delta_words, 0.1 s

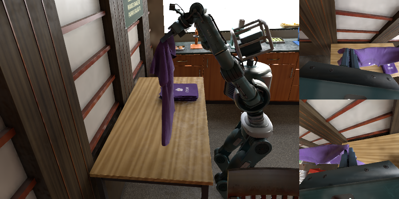R 126 343 1615, -79 54 -31, -12 35 93, 3. L 47 265 1119, -72 62 32, 41 0 91, 4. Base. Camera 1811, -3 46 89, 100 7 0

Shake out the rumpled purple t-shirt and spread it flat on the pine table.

R right 1 away 1 tipaway 0 close 3 L right 2 up 1 away 1 ccw 1 close 4 B509514500
